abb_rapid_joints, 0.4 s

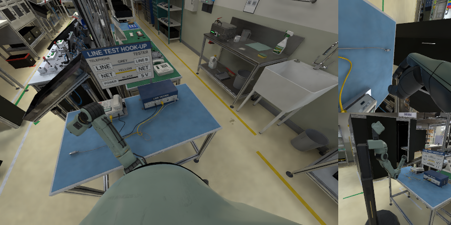R joints -32 27 112 27 -96 -99, 573 397 149, 72 26 -65, -51 83 -24, 12, tips 19 34 148, 21 78 150, 8 52 89, -13 49 79. Torso joints 620. Base. Head -12 50. Camera 105 -14 716, 63 -13 -77, -20 -98 0
MoveAbsJ [-31.6,26.8,112.3,27.5,-96.3,-98.5], vmax, fine, tool0;
g_MoveTo 11.8;
Set_thumb [19.2,34.4,148.2];
Set_index [20.7,78.3,149.7];
Set_middle [7.9,52.4,89.5];
Set_ring [-13.3,48.6,79.2];
Set_torso [620.0];
Set_base [0.0,0.0,0.0];
Set_head [-11.5,50.3];

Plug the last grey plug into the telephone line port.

MoveAbsJ [-30.1,31.8,99.2,48.8,-101.2,-112.0], vmax, fine, tool0;
g_MoveTo 11.5;
Set_thumb [19.3,34.0,148.1];
Set_index [20.5,78.3,149.8];
Set_middle [7.7,52.1,90.0];
Set_ring [-13.3,49.0,78.6];
Set_base [0.2,0.0,0.0];
